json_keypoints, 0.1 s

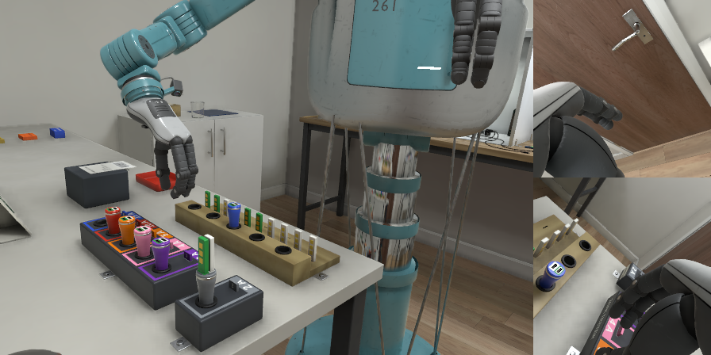R 438 -297 115, 1 1 -100, 44 90 1, 32, tips 16 23 124, 24 70 125, 6 70 125. L 464 92 310, 0 0 -100, -100 0 0, 96, tips 15 12 123, 21 -106 124, 4 -106 125. Base. Camera 947 70 313, -89 -36 -28, -39 92 4
{"right": {"points": [437.8, -297.9, 235.2, 426.9, -320.5, 115.0, 449.9, -273.9, 115.4], "thumb": [15.6, 23.1, 124.2], "index": [24.0, 70.1, 125.1], "middle": [6.4, 70.0, 124.8]}, "left": {"points": [463.7, 92.1, 429.9, 405.6, 92.0, 309.9, 521.6, 92.1, 309.8], "thumb": [15.2, 12.0, 123.1], "index": [21.2, -105.7, 124.2], "middle": [4.1, -106.2, 125.3]}, "base": [0.0, 0.0, 0.000]}

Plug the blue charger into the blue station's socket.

{"right": {"points": [404.2, -255.4, 234.2, 392.7, -278.0, 114.0, 414.9, -231.2, 114.3], "thumb": [15.5, 22.9, 124.2], "index": [24.8, 71.0, 124.8], "middle": [6.4, 69.9, 124.8]}, "left": {"points": [463.7, 92.2, 429.8, 405.7, 92.1, 309.8, 521.7, 92.2, 309.7]}, "base": [0.0, 0.1, 0.000]}
